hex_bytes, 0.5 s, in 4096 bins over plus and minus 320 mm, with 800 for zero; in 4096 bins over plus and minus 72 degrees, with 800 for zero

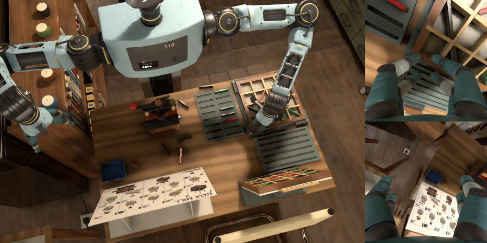R -439 879 307, 0 100 0, 73 0 68, 112, tips 19 -66 131, 19 66 131, -19 66 131, -19 -66 131. L 311 1167 438, 1 100 0, 75 -1 66, 17, tips 18 16 131, 19 -17 131, -19 -17 131, -19 16 131. Base. Camera 1232, -2 93 36, 100 2 0

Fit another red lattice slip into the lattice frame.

8017FE801800800800000800800800800800800800800800800800800916493801800806A43DAE800800800800809801800800800800800800800800800
